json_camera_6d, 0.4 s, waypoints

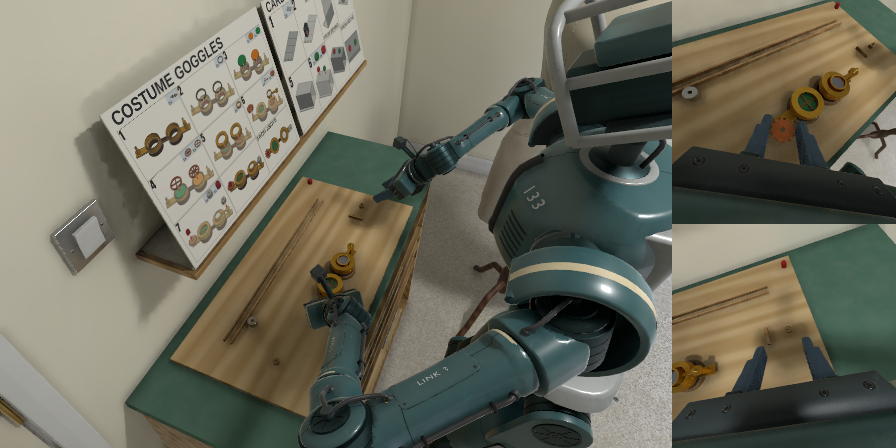R 125 -87 1216, -57 31 76, 47 -64 61, 50. L -27 172 1010, -24 3 97, 94 -26 24, 34. Base. Camera 911, 0 -70 -71
{"right": {"position": [0.125, -0.087, 1.216], "rotation": [-0.675, -0.704, -0.220, 0.468, -0.639, 0.610], "gripper": 0.050}, "left": {"position": [-0.027, 0.172, 1.010], "rotation": [-0.255, -0.966, -0.037, 0.937, -0.256, 0.238], "gripper": 0.034}, "base": [0.000, 0.000, 0.000]}

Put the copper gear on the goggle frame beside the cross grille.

{"right": {"position": [0.125, -0.087, 1.216], "rotation": [-0.675, -0.704, -0.220, 0.468, -0.639, 0.610], "gripper": 0.050}, "left": {"position": [-0.030, 0.164, 1.017], "rotation": [-0.254, -0.966, -0.037, 0.937, -0.256, 0.239], "gripper": 0.029}, "base": [0.000, 0.000, 0.000]}
